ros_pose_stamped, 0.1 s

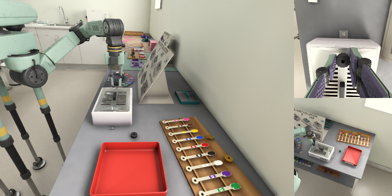R 625 64 112, 0 0 -100, 98 20 0, 23. Base. Camera 830 -598 415, -6 86 -50, 99 10 5
pose: {position: {x: 0.6250, y: 0.0639, z: 0.1123}, orientation: {x: -0.632, y: -0.775, z: 0.003, w: 0.001}}
gripper: {position: 0.0232}
base: {forward: 0.0000, left: 0.0000, turn_left: 0.000}

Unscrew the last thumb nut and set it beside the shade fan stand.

pose: {position: {x: 0.6287, y: 0.0762, z: 0.1224}, orientation: {x: -0.633, y: -0.774, z: 0.002, w: 0.001}}
gripper: {position: 0.0144}
